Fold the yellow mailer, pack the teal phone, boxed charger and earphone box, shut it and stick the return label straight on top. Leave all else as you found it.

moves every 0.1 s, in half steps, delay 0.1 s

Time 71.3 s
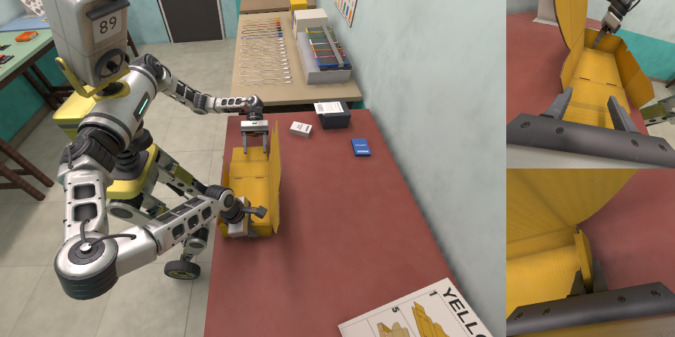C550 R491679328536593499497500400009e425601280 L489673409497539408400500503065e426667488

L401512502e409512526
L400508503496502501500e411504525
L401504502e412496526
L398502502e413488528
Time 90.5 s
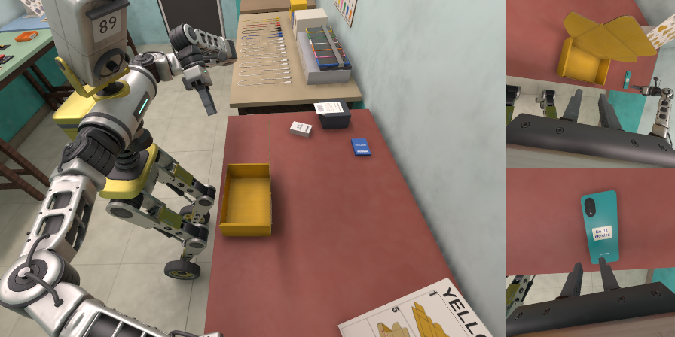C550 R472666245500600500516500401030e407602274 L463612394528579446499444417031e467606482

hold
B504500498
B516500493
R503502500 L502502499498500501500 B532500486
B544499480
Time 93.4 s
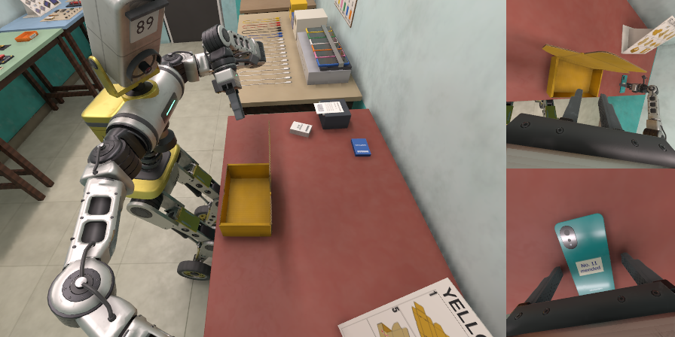C550 R483684237500600500509500400108e424606271 L485612386524579443494443418031e495607474

R500500500500500500460
R500500500500500500460
R500500500500500500490
R500500500500500500490
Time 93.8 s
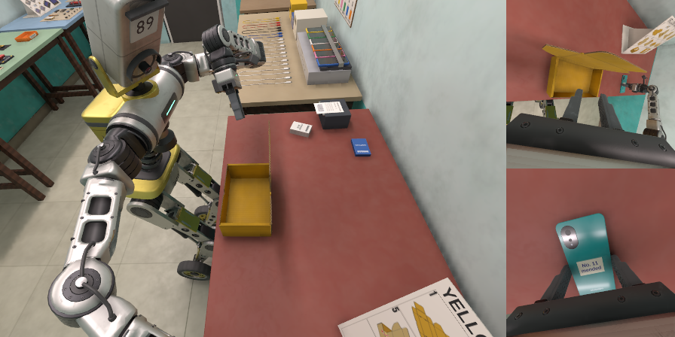C550 R483684237500600500509500400073e424606271 L485612386524579443494443418031e495607474

R500500500500500500490
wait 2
R500462500
R501424502
R500412513500496500500
R497426530500492500500
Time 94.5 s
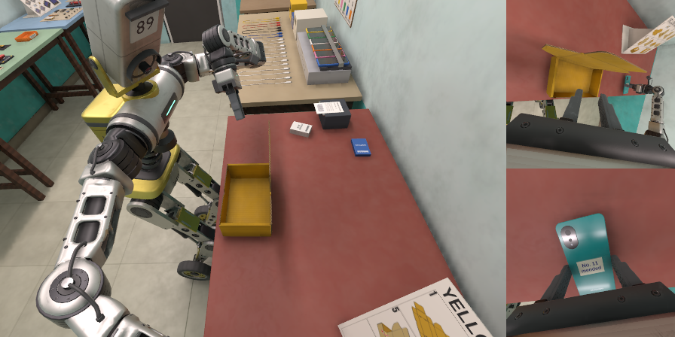C550 R483672238500600500510500400073e420603270 L485612386524579443494443418031e495607474

R495448556500482500500
R490466580500472500500
R490474593500466500500
R491478597501466502500
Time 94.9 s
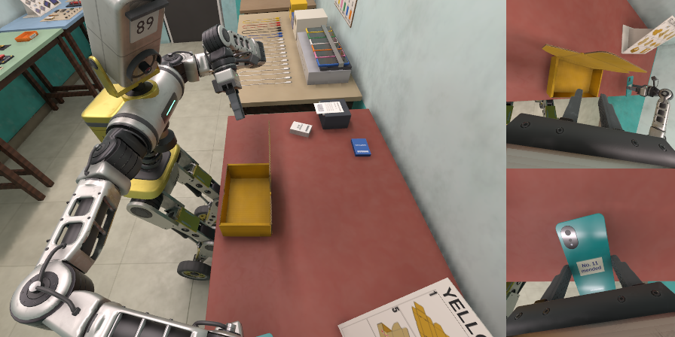C550 R482663251501600499525499403073e413604270 L485612386524579443494443418031e495607474

R490480600501466502500
R490480600503466500500
R489480601503466500500
R489480601501466502500
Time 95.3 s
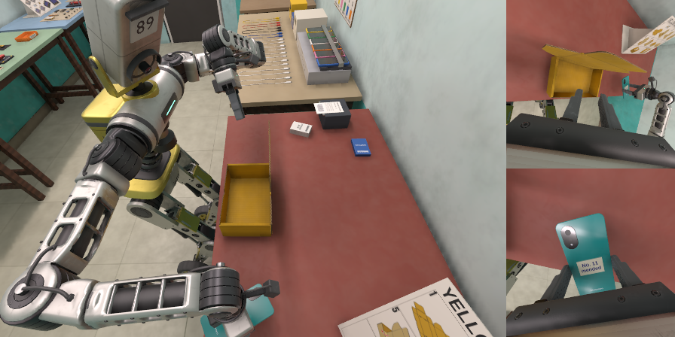C550 R480659272500600500548499412073e408605269 L485612386524579443494443418031e495607474

R492480602500466500500
R492482602501464502500
R492484602503464500500e526482501 Le502500499
R493490600503466500500e534478505
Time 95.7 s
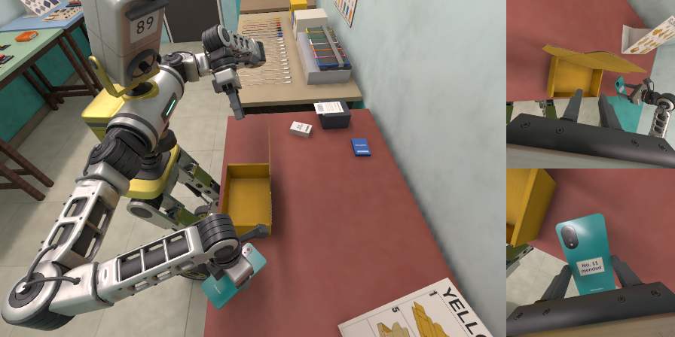C550 R478655294500600499569499428073e410604269 L485612386524579443494443418031e495607474

R496496601500466500500e546476505
R497500602501466502500e556472508
R500504603501466502500
R502506602502466499500
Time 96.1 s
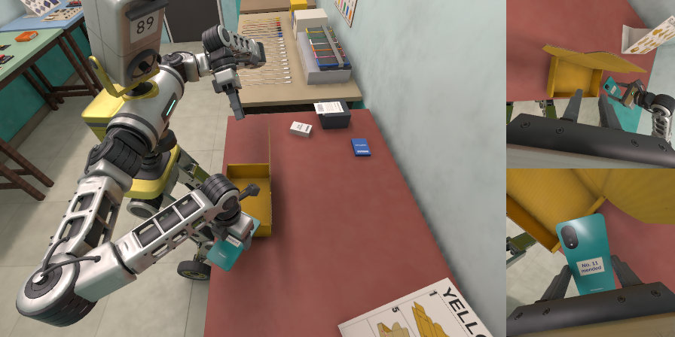C550 R478654315500600499585500448073e420599270 L485612386524579443494443418031e495607474

R500508600502466499500
R502506602501466502500
R500506603501466502500e592468546
R500508603502466499500e589468555
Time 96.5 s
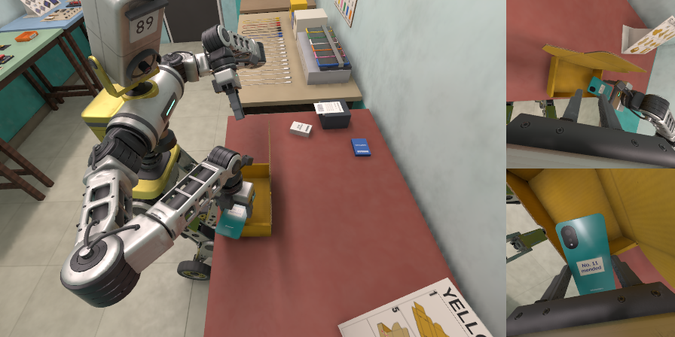C550 R478656337500600499596500471073e437593276 L485612386524579443494443418031e495607474

R502508602502468499500
R502506596503470500500
R503502560503480500500
R501500522
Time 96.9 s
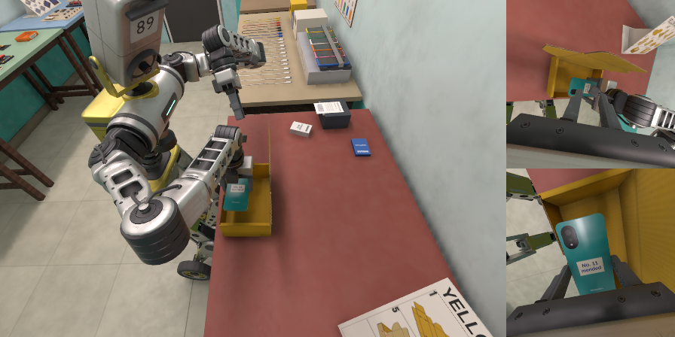C550 R478658358500600500600500494073e457587289 L485612386524579443494443418031e495607474

hold
hold
R522526499
R538554501499498498500
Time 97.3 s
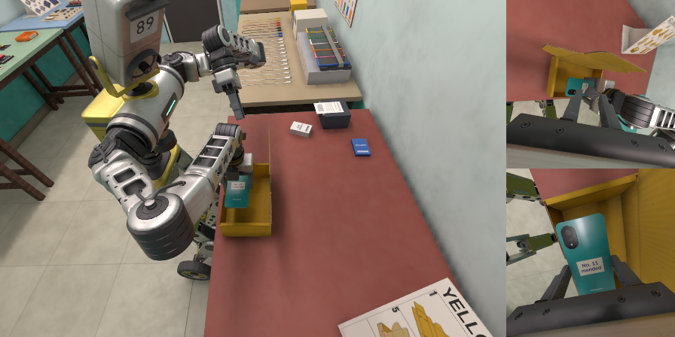C550 R480660359500600501600500495073e459589291 L485612386524579443494443418031e495607474

R530570500
R510572500500500500500e518530511
R501568502
R501562502
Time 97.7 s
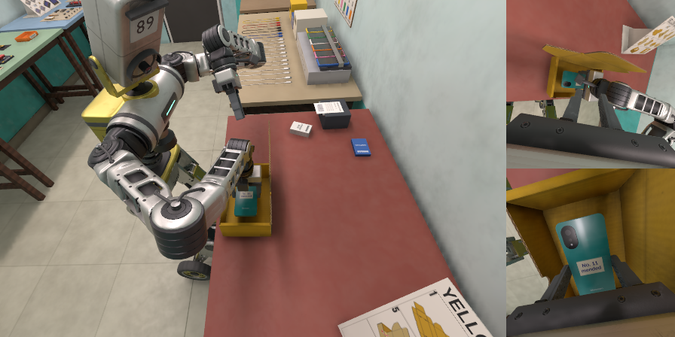C550 R484673359500600500600500496073e463594293 L485612386524579443494443418031e495607474

R500548500
R499530498
R500512500
R500504500
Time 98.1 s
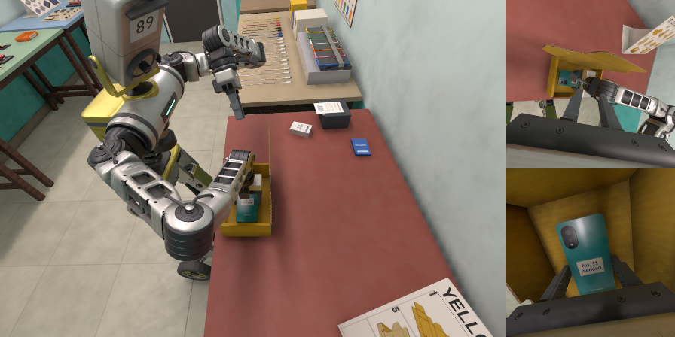C550 R484683359500600500600500496073e465600295 L485612386524579443494443418031e495607474

hold
hold
R500498500500500500517 L514524529508506501540
L529548558514510502540
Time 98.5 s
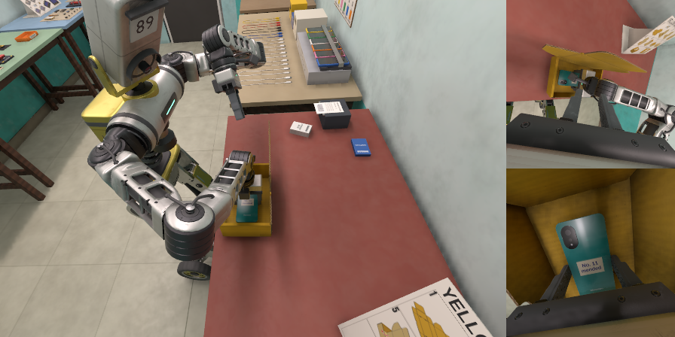C550 R484683359500600500600500496075e465600295 L485612387523579444493444418031e495607474

L536560571517512502540
R500494500 L533560567518512504527
R499464498 L535558566518512504500
R500430500 L536558568518512504500
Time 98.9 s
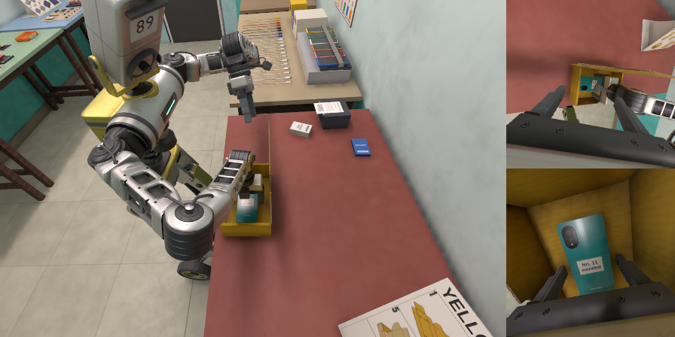C550 R484681359500600500600500496090e465600294 L493625401517586453487454412090e490615487

R498412501 L538556567520512503500
R493412500e482450496 L543554563520512503500
R477418500 L550550560517510502500
R466428501 L556548561517510502500
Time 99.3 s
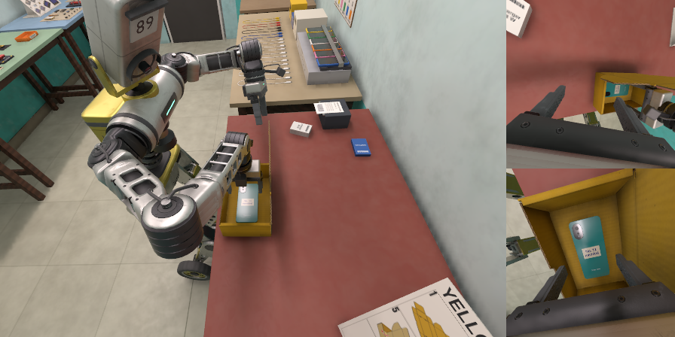C550 R483663359500600500600500496090e462591292 L502637415511592463479466408090e483620497

R474456499 L561544557520512503500
L565542553520512503500
R500500500 L567542552517512502500
L565542553517512502500
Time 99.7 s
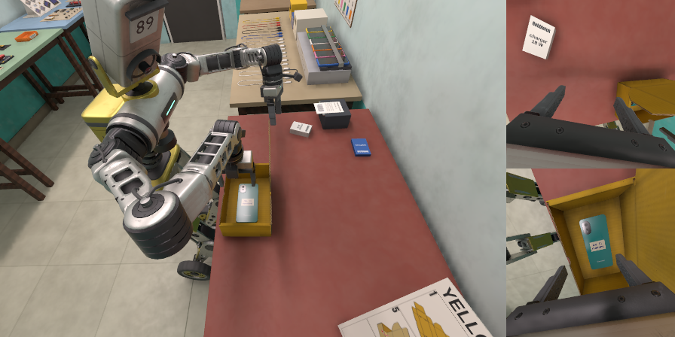C550 R479655359500600500600500496090e458586291 L515647427506597475472478407090e480621500

L565542553518512501500
L567540552518510501500
L567542552517510502500
L565542553517512502500
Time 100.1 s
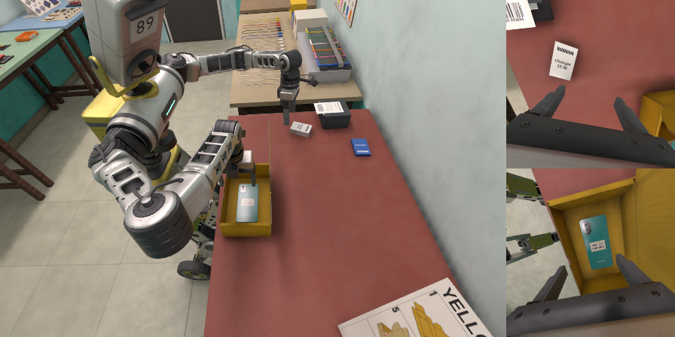C550 R479655359500600500600500496090e458586291 L530656439502599487464489407090e482621498

L565540553518512501500
L562536549518512501500
L539522531
L514508509
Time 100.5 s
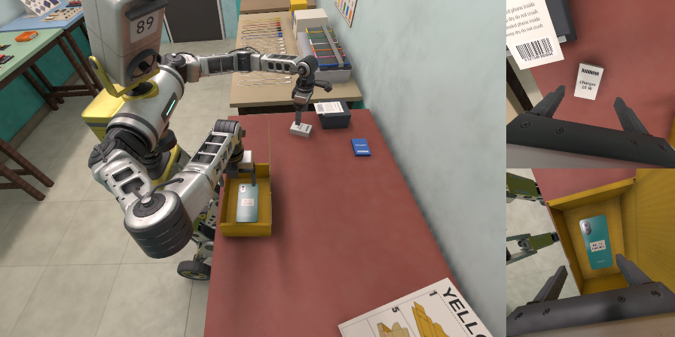C550 R479655359500600500600500496090e458586291 L543664449499600499456499410090e486621492

hold
hold
hold
hold
L500526500
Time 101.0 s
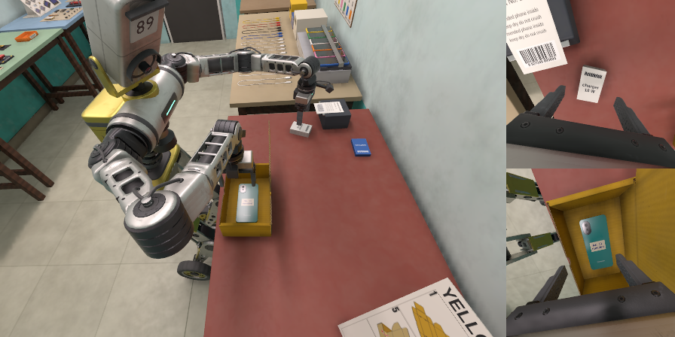C550 R479655359500600500600500496090e458586291 L543665450500600500456500410090e486621492

L500554497
L500568497
L500564497500498500500
L499550498
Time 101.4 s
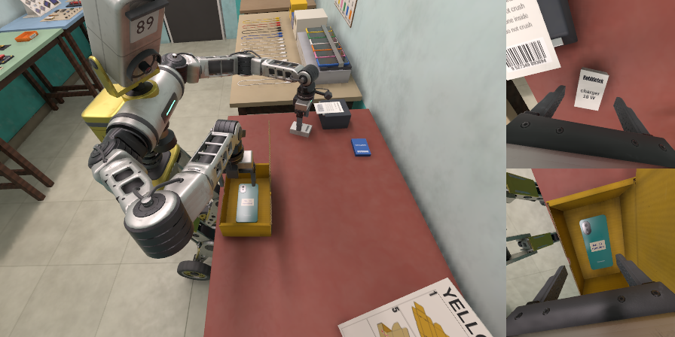C550 R479655359500600500600500496090e458586291 L544674449500600500457500410090e485625491

L499534498
L500518500
hold
hold
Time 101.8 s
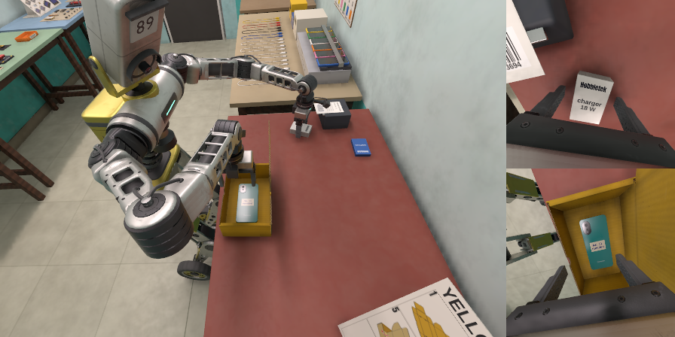C550 R479655359500600500600500496090e458586291 L543682449500600500457500410090e485628491

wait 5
L500500500500500500460
L500500500500500500460
L500500500500500500460
L500500500500500500460
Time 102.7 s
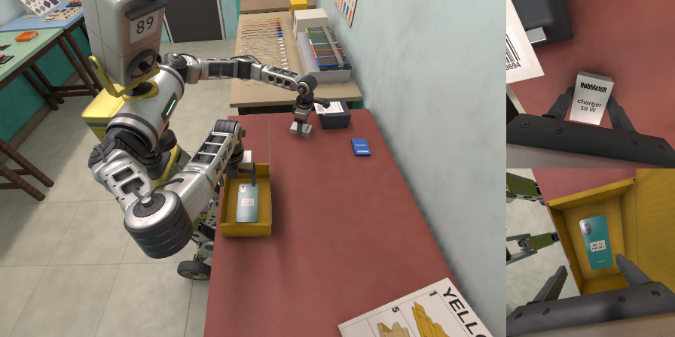C550 R479655359500600500600500496090e458586291 L544682449500600500457500410055e484628491

L500500500500500500490
L500500500500500500490
L500500500500500500490
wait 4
R488466484 L500462500
R476432468 L497428500
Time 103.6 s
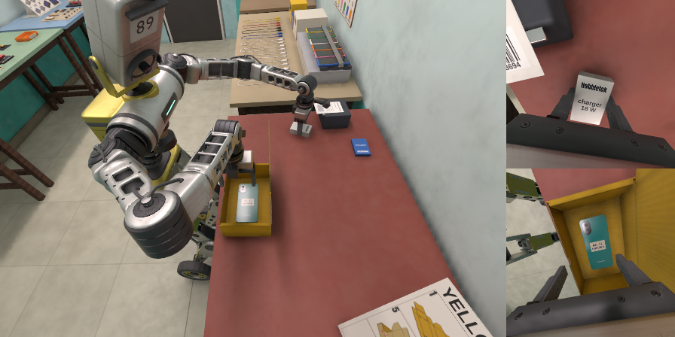C550 R478655359500600500600500496090e458586291 L543682449500600500457500410054e484628491

R470418460 L491416494500504500500
R469422463 L480430490500510500500
R472422463e444478475 L461450485500528500500
R471420462 L442468476500546500500
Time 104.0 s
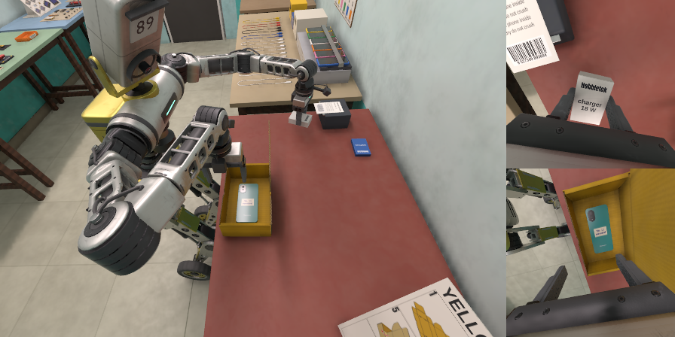C550 R472638351500600501600500496090e447582284 L540665448500600500452500412054e485622492

R471418462 L430480470501554502500
R471420462498500501500 L426484468501556502500
R471422462 L424486469500556503500
R472426466 L424486469498554501500
